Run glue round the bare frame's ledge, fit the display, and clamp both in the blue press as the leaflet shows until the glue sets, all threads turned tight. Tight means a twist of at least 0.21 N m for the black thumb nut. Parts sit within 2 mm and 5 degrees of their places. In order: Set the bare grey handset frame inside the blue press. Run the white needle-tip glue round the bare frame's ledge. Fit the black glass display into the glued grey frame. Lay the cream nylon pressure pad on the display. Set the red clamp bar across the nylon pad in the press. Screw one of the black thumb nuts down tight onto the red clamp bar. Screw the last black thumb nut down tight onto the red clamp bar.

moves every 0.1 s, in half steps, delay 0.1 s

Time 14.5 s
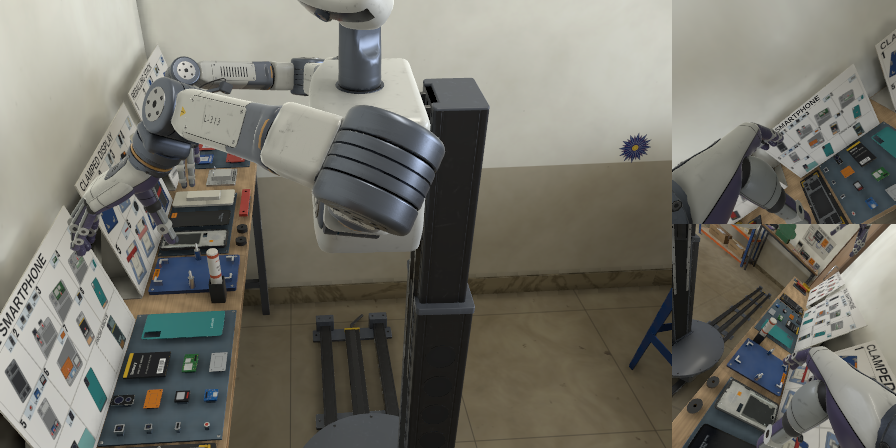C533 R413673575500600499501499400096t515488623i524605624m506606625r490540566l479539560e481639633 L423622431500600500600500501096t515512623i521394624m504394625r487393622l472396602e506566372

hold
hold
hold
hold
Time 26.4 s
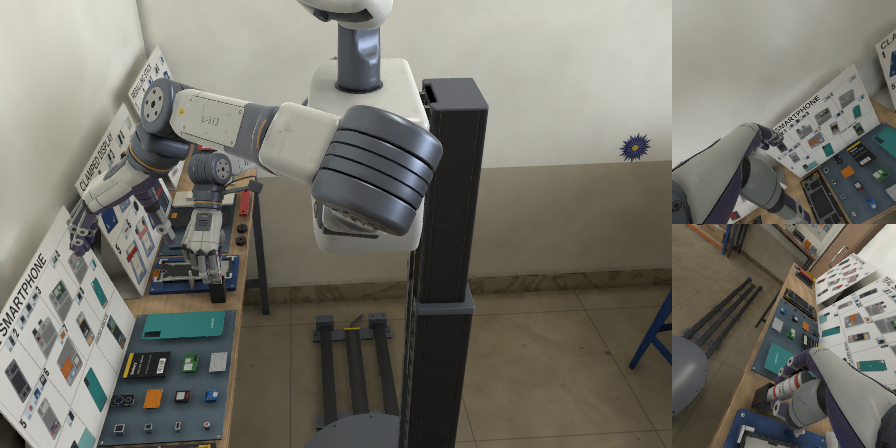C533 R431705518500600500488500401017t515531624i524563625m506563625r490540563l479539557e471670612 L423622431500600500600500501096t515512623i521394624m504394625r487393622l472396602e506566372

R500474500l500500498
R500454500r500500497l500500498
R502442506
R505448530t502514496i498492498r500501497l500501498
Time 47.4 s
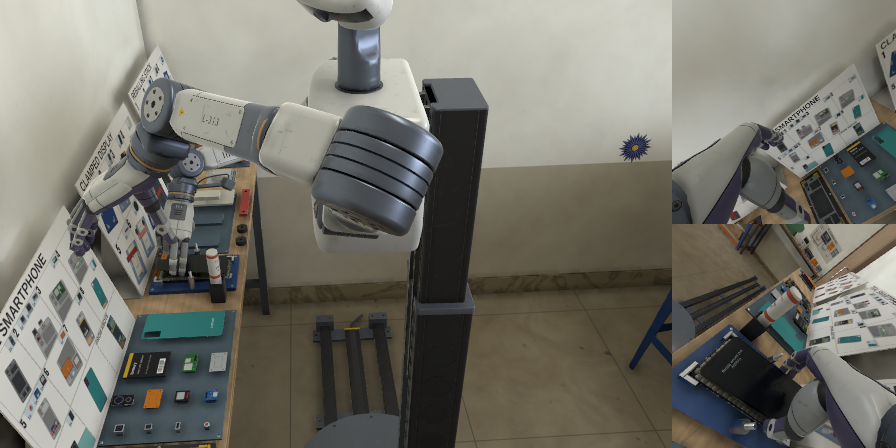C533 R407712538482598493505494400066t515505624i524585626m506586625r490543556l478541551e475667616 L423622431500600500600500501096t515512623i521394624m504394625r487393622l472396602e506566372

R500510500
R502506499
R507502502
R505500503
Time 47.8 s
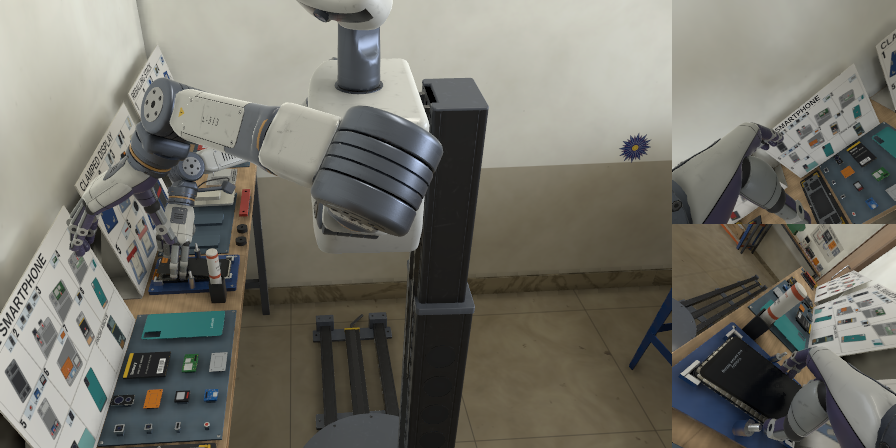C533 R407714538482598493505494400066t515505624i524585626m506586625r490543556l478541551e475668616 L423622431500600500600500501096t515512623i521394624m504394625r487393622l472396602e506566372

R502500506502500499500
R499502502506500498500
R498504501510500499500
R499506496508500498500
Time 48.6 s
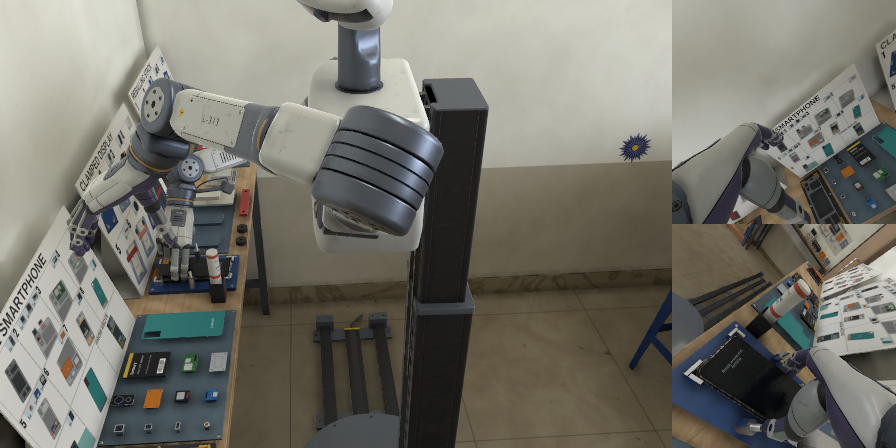C533 R408715538484599498505499400065t515505624i524585626m506586625r490543556l478541551e473668615 L423622431500600500600500501096t515512623i521394624m504394625r487393622l472396602e506566372

R500502500t501507500i500497500m500497500
Rt500499500i500499500m500499500
Rt500498500i500502500m500502500
R500500500499500498500t500496500i500504500m500504500
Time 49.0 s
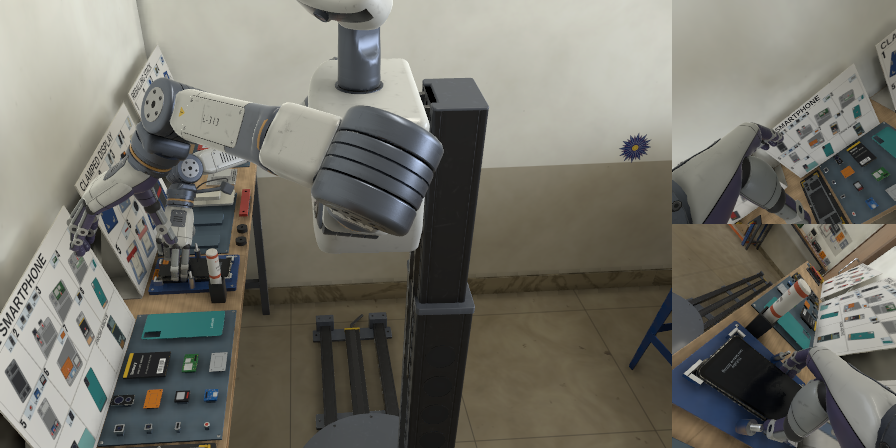C533 R408715538484599498505499400068t515503624i524586626m506586625r490543556l478541551e473668615 L423622431500600500600500501096t515512623i521394624m504394625r487393622l472396602e506566372

R498496501500500492500t500495500i500509500m500509500r500499502l500499501
R496492501501500483500t500495500i500509500r500497503l500498505
R494490502500500477500t500499500i500505500m500505500r500498506l501498505
R496490501500500477500m500501500r500499504l501498504
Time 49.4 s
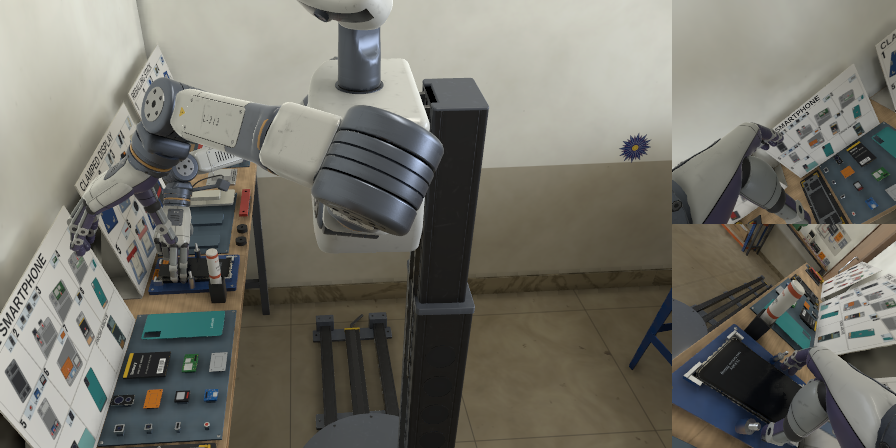C533 R407714539493600498505499400082t515498624i524595626m506595625r490541559l478539555e470668613 L423622431500600500600500501096t515512623i521394624m504394625r487393622l472396602e506566372

R498494501500500485500r500500503l501500504
Rr500501504l500500504
R500500500
Rr500500502
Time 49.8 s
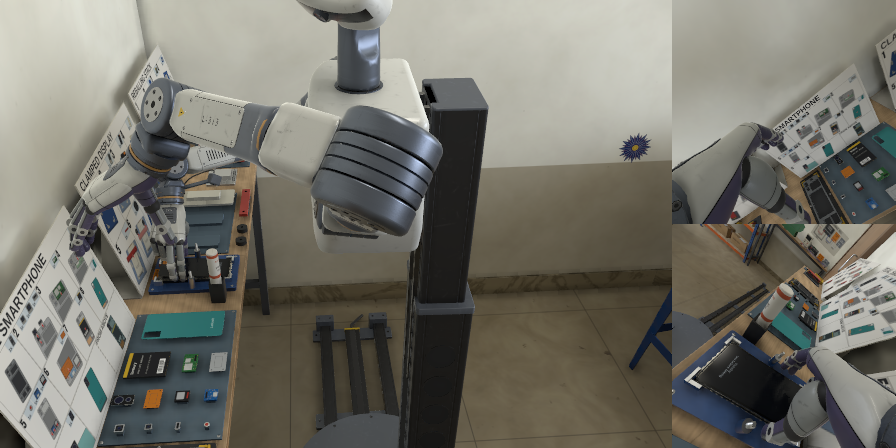C533 R407714539500600498505498400081t515499624i524595626m506595625r490541563l479539559e468668612 L423622431500600500600500501096t515512623i521394624m504394625r487393622l472396602e506566372

Rr500500502
Rt500512500i500489500m500488500r500499502
R500502500
R500506500t500512500i500490500m500488500
R500512500t500498500i500491500
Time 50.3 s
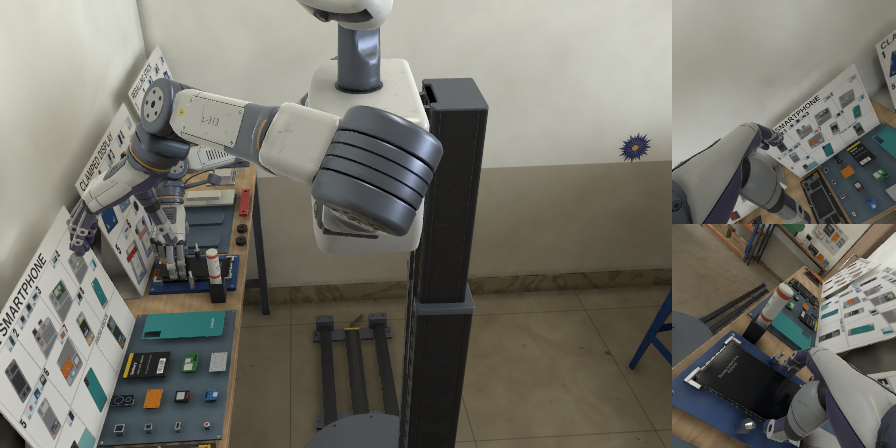C533 R407714539500600498505498400061t515509624i524585626m506584625r490540566l478539560e468668612 L423622431500600500600500501096t515512623i521394624m504394625r487393622l472396602e506566372

R500512500i500496500m500495500
R500510500i500496500m500496500
Rt501504500i500500499m500499500
Rt501512499i499497499m500498499r500500498l501500498
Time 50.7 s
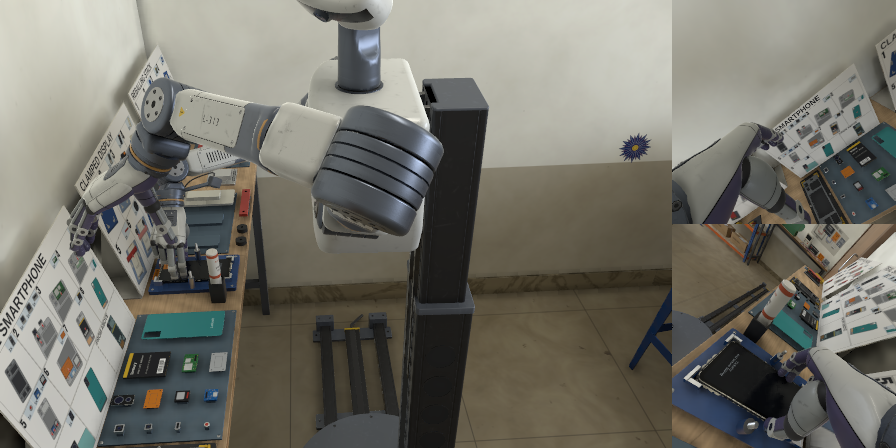C533 R407715539500600498505498400058t515506625i524580626m506579625r490540566l478539560e468668611 L423622431500600500600500501096t515512623i521394624m504394625r487393622l472396602e506566372

Rt501518499i499494499m500495499r500500497l501500497
Rt501519498i499491499m500492498
R500504500t501518498m500493499r500500497l501500497
Rt501516498l500500498
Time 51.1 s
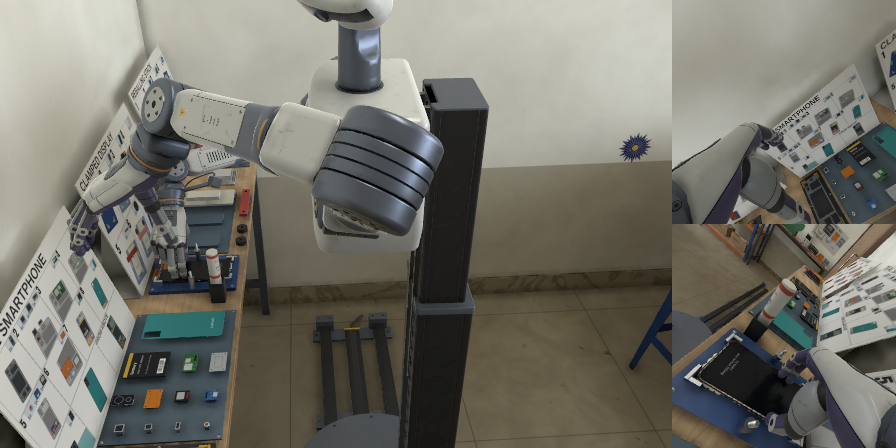C533 R407715539500600498505498400047t515513624i523576625m506574624r490540564l479539557e468668611 L423622431500600500600500501096t515512623i521394624m504394625r487393622l472396602e506566372

R501500496t500511499i500499501m500501501r500500499l500500499
R500494494t500503500i500505501m500506501r500500502l500500502
R500484494t500499500i501508501m500509502l500500502
R501472496t500498500i501508500m500508501
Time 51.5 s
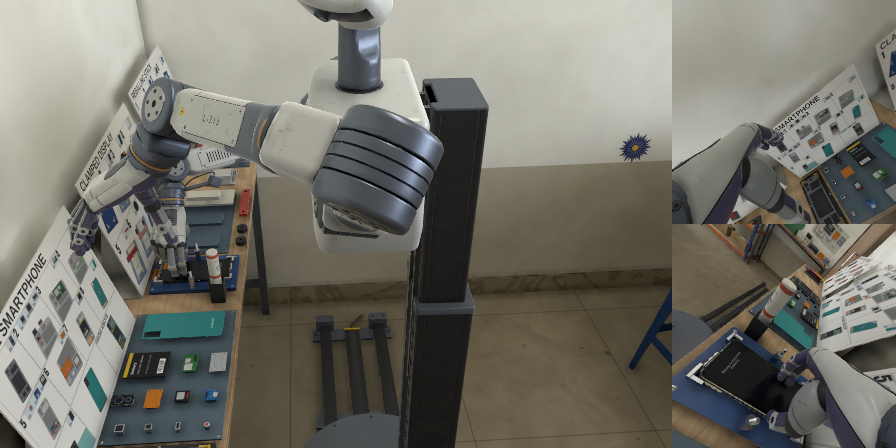C533 R407715539500600499505499400042t515515624i523572625m506573624r490540562l479539556e468668612 L423622432500600500600500501096t515512623i521394624m504394625r487393622l472396602e506566372

R501450502r500500502l500500502
R500434515
R499432546l500500502
R497446580
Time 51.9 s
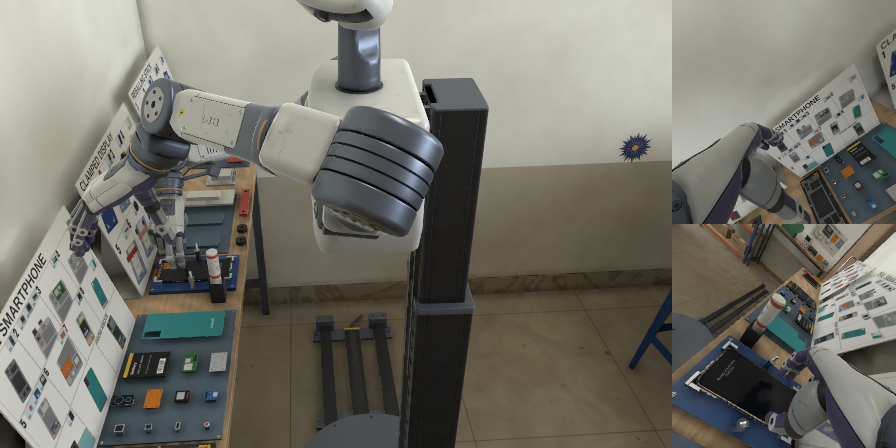C533 R407705540499600498505498400052t515513624i524580625m506580625r490540565l479539559e467664615 L423622431500600500600500502096t515512623i521394624m504394625r487393622l472396602e506566372

R498472607
R498492620
R498504621502500499500
R496506622
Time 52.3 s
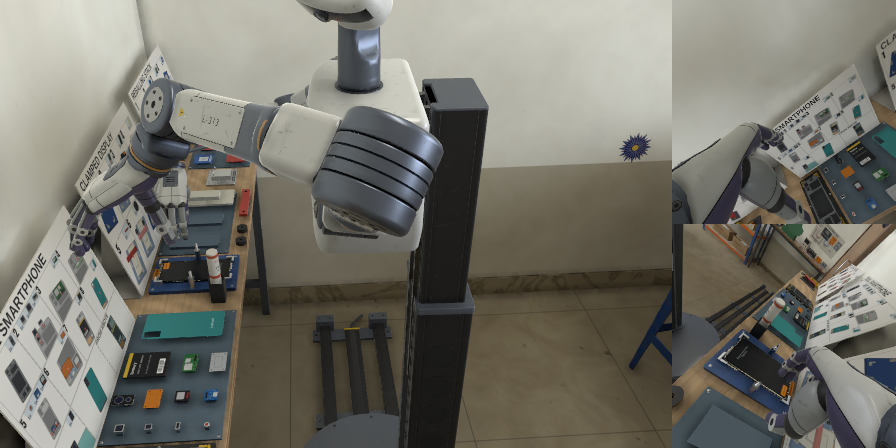C533 R407700558499600498505498400052t515513624i524580625m506581625r490540566l479539560e473657622 L423622431500600500600500501096t515512623i521394624m504394625r487393622l472396602e506566372

R496506620
R496506620
R498506620
R498506621502500499500e511472516
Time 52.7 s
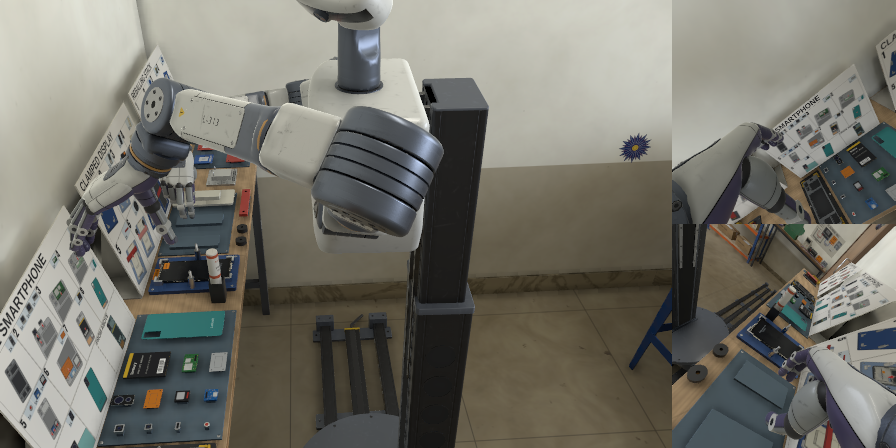C533 R406701582499600499505499400052t515513624i524580625m506581625r490540566l479539560e479650628 L423622431500600500600500501096t515512623i521394624m504394625r487393622l472396602e506566372

R496506622e503474512
R496508620
R496516612502500499500
R497526597
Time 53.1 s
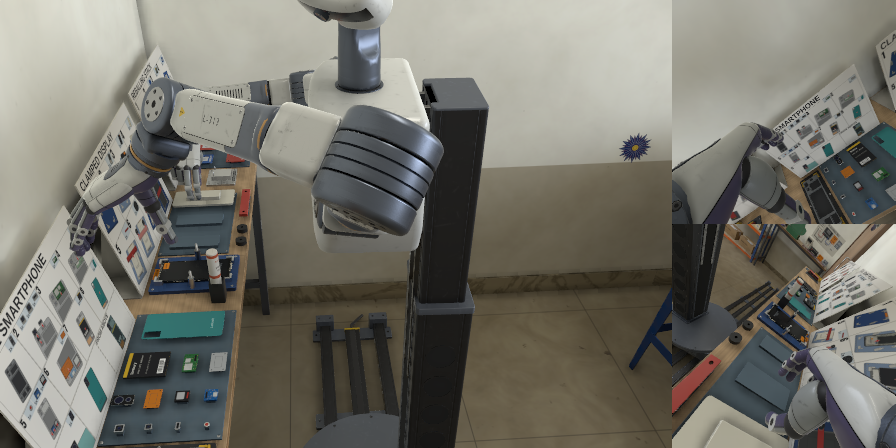C533 R406702609500600499505499400052t515513624i524580625m506581625r490540566l479539560e480646630 L423622431500600500600500501096t515512623i521394624m504394625r487393622l472396602e506565372

R498536565
R499540534
R500528508
hold
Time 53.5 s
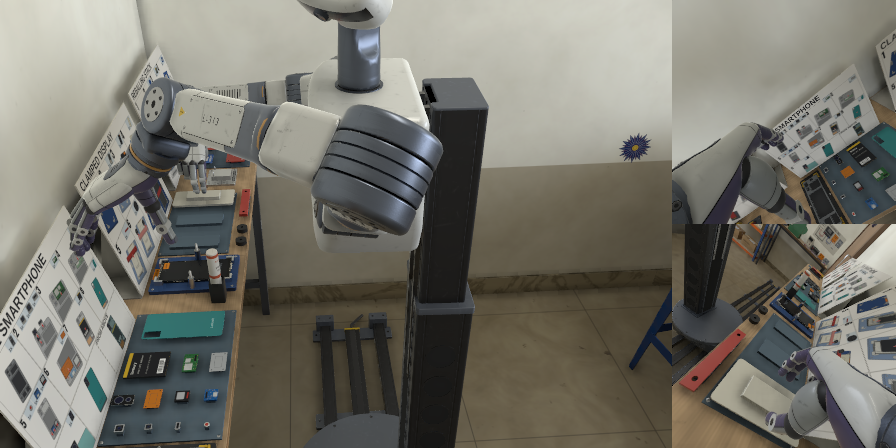C533 R406709621500600499505499400052t515513624i524580625m506581625r490540566l479539560e478648629 L423622431500600500600500501096t515512623i521394624m504394625r487393622l472396602e506565372

R500502500
R500500500
hold
R500506500t500504500i500498501m500498500
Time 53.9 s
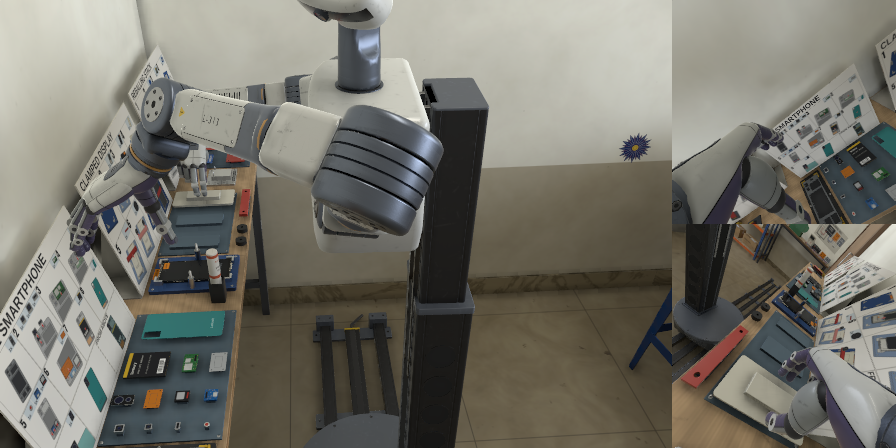C533 R406710621500600500505500400052t515513624i524580625m506581625r490540566l479539560e478648629 L423622431500600500600500501096t515512623i521394624m504394625r487393622l472396602e506565372

R500520500t500509499i499496500m500496499r500500498l500500498
R499528498t500501500i500499500m500499500r500500501l501500500
R499528498
R500520500l500500501
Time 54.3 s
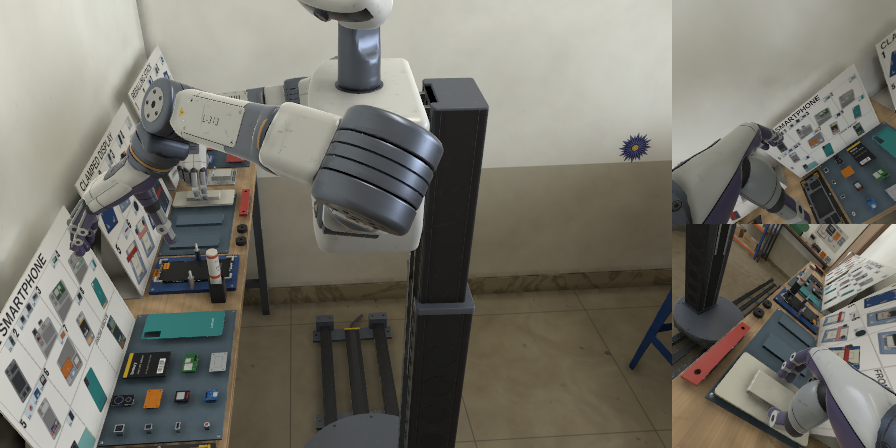C533 R406713621500600500505500400045t515518624i524578625m506578625r490540565l479539559e477650628 L423622431500600500600500501096t515512623i521394624m504394625r487393622l472396602e506565372

R501512502
hold
hold
Rt500506500i500494500m500494500
Rt500512500i500488500m500488500
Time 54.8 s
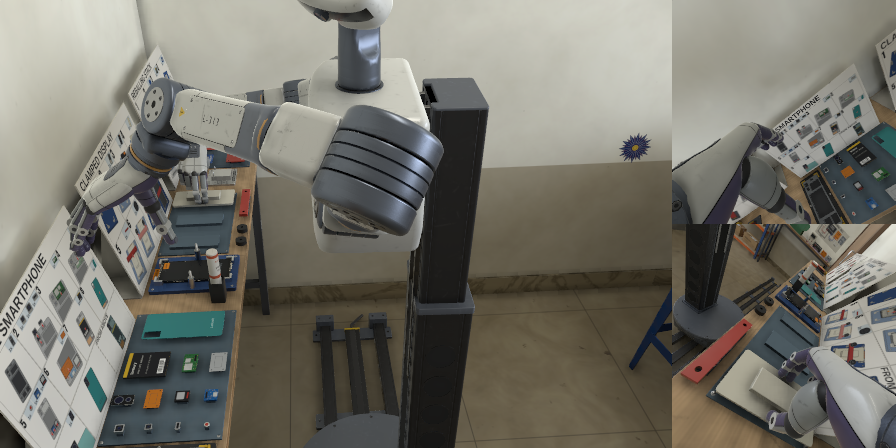C533 R406715621500600500505500400049t515515624i524579625m506579625r490540566l478539560e477651627 L423622431500600500600500501096t515512623i521394624m504394625r487393622l472396602e506565372

Rt500512500i500488500m500488500
Rt500508500i500493500m500493500
Rt500505498i499499499m500499498r500500499l500500499
R500502500t501513496i499496498m500496497r500500497l501500497
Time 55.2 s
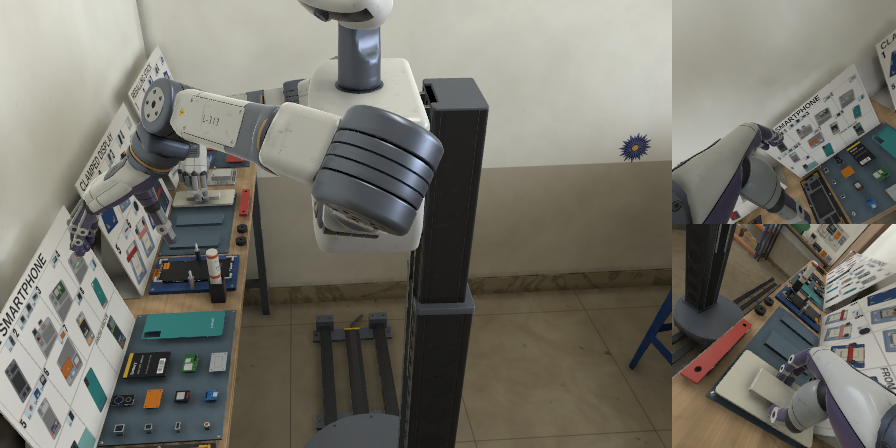C533 R406715621500600500505500400033t515522625i524570626m506570626r490540566l478539560e477651627 L423622431500600500600500501096t515512623i521394624m504394625r487393622l472396602e506565372

R500500500t502520494i498493497m500493496
R500486500t502518495i499492498r500500497
R500468500t501519495i499489498m500490497r500500497l501500497
R500442494
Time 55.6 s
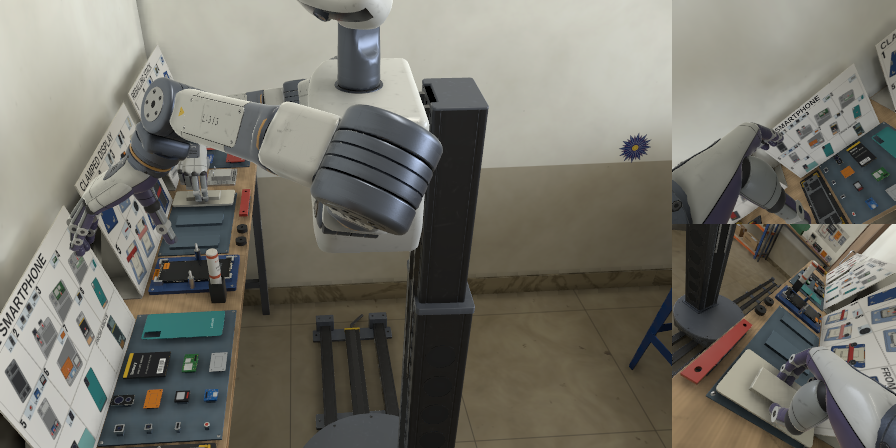C533 R406715621500600500505500400031t515524624i523571625m506570624r491540563l479539557e477650627 L423622432500600500600500501096t515512623i521394624m504394625r487393622l472396602e506565372

R503426480r500500497
R505428453498500501500i499490498r499500497l500500498
R509446424496500501500e524474518
R510470401496500501500t502519495r500501497l500501498
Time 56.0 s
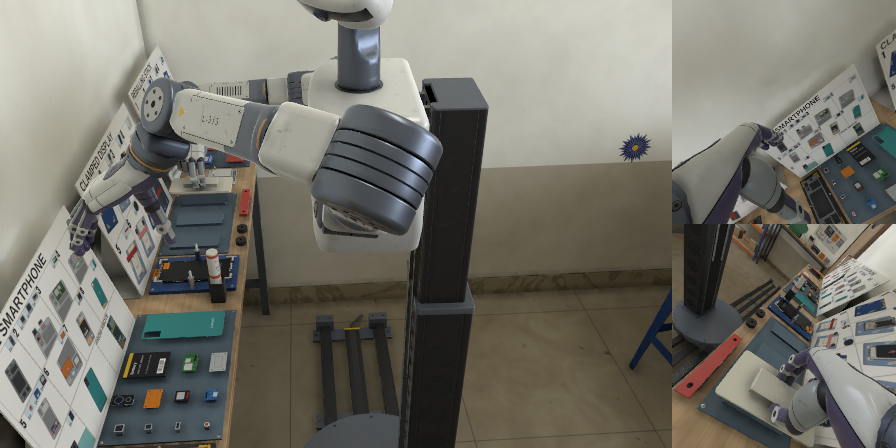C533 R406702617500600500505500400031t515524624i524570625m507570624r491540560l479539554e480646630 L423622431500600500600500501096t515512623i521394624m504394625r487393622l472396602e506565372

R512488392496500501500
R511498390496500501500
R511500390497500503500r499501499l500501499
R511498390495500504500
